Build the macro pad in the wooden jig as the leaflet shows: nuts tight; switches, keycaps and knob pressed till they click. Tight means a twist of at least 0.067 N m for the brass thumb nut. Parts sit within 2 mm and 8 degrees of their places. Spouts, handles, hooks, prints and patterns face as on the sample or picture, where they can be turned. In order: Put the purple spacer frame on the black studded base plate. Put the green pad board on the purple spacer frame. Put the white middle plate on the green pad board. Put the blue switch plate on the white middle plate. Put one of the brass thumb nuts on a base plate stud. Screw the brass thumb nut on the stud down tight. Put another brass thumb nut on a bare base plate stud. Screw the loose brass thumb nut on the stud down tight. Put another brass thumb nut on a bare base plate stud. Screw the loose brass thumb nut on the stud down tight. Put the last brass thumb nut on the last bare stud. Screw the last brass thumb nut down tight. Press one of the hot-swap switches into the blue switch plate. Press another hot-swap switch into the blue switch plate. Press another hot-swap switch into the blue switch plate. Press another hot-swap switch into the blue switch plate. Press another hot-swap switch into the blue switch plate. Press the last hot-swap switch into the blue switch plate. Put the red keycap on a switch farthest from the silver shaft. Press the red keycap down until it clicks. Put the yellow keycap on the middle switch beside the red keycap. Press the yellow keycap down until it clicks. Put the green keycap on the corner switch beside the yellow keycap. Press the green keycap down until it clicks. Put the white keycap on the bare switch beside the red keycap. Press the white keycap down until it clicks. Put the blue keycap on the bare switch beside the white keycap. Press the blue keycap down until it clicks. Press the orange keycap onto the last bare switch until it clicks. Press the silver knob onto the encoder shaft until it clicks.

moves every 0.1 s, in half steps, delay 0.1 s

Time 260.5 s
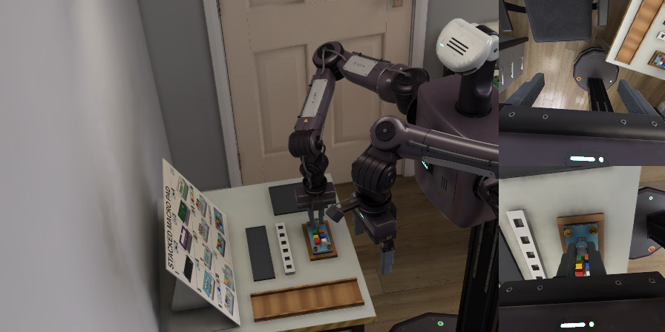C540 R519870619500600500599500512016e539773684 L543775500500600500466500594110e615706475

R501502498
R500506500e493496496
R502508501
R503508499
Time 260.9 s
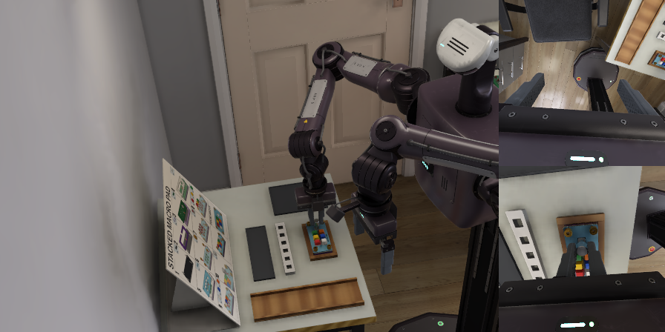C540 R519871619500600500599500512016e538773684 L543775500500600500466500594110e615706475

R503508499
R503508499
R503508499
hold
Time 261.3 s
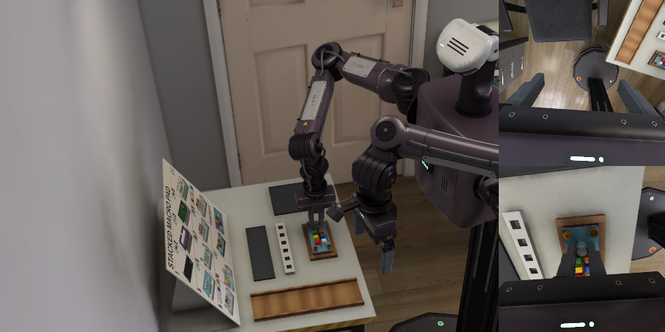C540 R519873619500600500599500512016e538774683 L543775500500600500466500594110e615706475

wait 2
R503502499
R503506499
R503510499
R503514499
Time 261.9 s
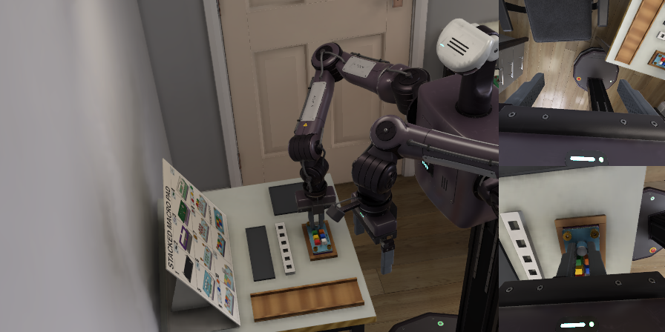C540 R519874619500600500599500512016e538774683 L543775500500600500466500594110e615706475

R503518499
R503522499
R503526499
R503528499
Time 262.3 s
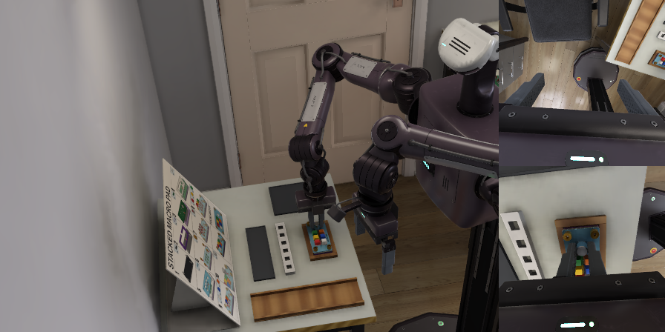C540 R519874619499600500599501512016e537774683 L543775500500600500466500594110e615706475

R503532499
R503536499
hold
hold
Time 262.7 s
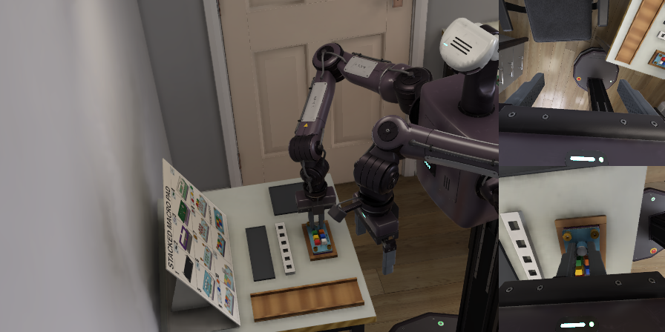C540 R519874619499600500599501512016e537774683 L544775500500600500467500594110e614706475

R503518499
R503500499499500497512
R503496499
hold
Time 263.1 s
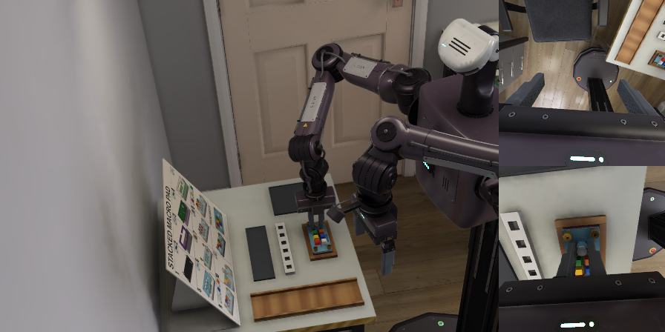C540 R519874619501600500599499512016e537774683 L543776500500600500466500594110e614706475

hold
hold
hold
hold
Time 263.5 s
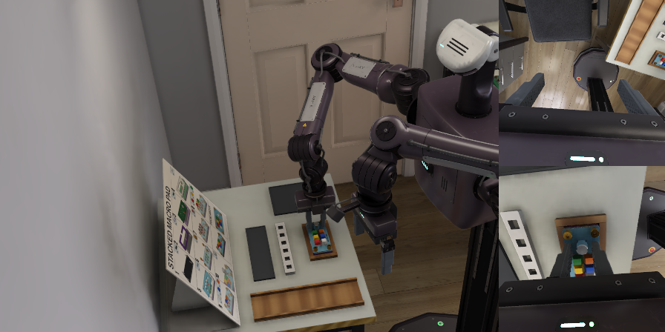C540 R519874618500600500599500512028e538774683 L543775500500600500466500594110e615706475

hold
R503486499
R502470501
R501452511
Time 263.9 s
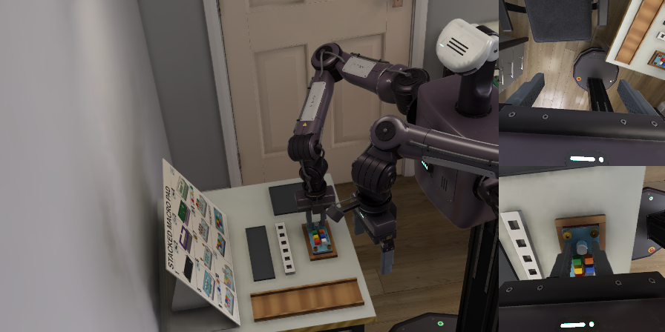C540 R519873619501600500599499512028e538774683 L543775500500600500466500594110e615706475

R500442527
R496452558
R492468584
R492482590
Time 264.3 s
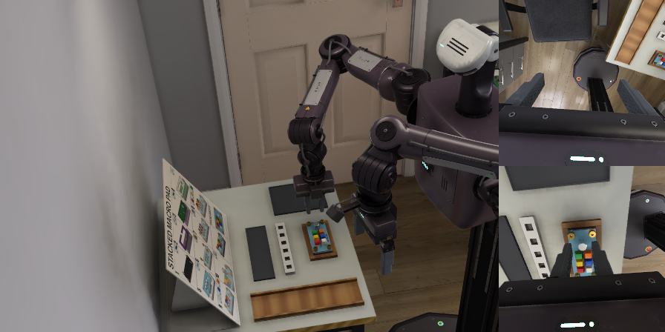C540 R518862625500600500599500512028e545769690 L543775500500600500466500594110e615706475

R493490582
R494494559
R496496539
R499496516
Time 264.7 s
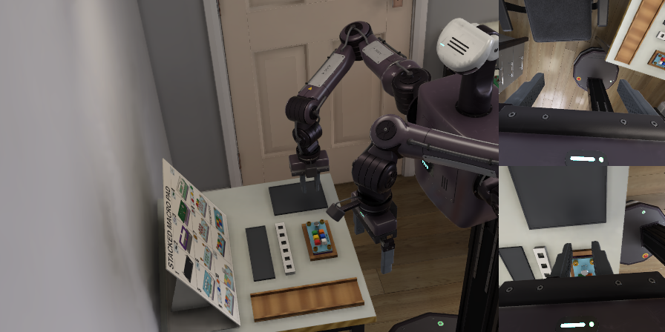C540 R516859643501600499599500512028e559766697 L543775501500600500466500594110e615706475

R501498504
hold
hold
hold
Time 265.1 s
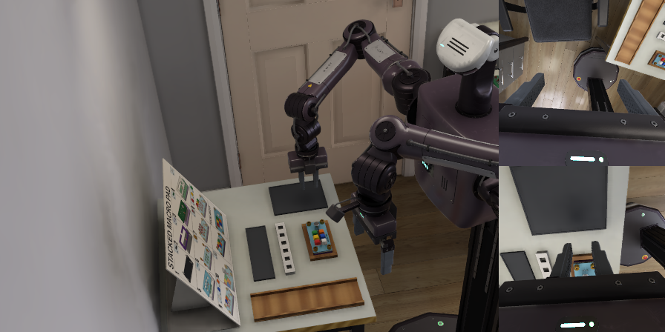C540 R516859645501600500599499512028e561765697 L543775500500600500466500594110e615706475

hold
hold
hold
hold
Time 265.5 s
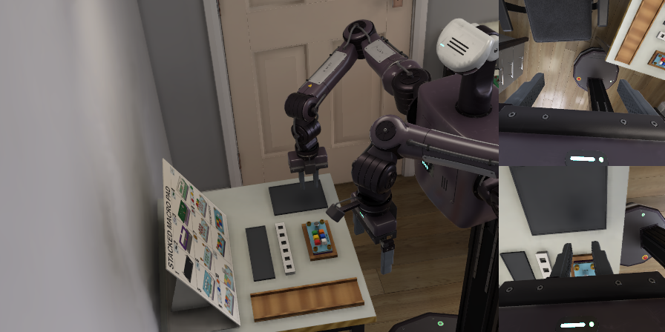C540 R516859646501600500599500512028e561765697 L543775500500600500466500594110e615706475

hold
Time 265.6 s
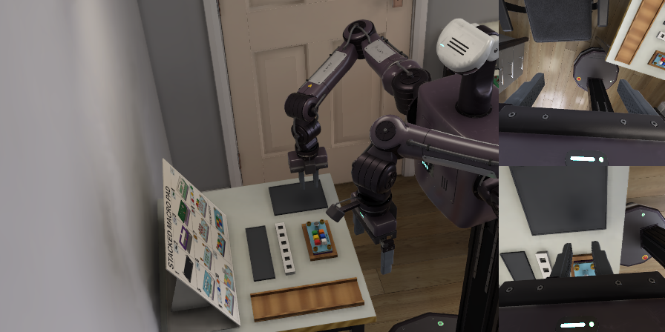C540 R516859646501600500599500512028e561765697 L543775500500600500466500594110e615706475

hold
R503498499
hold
hold
hold
hold
R503498499
done
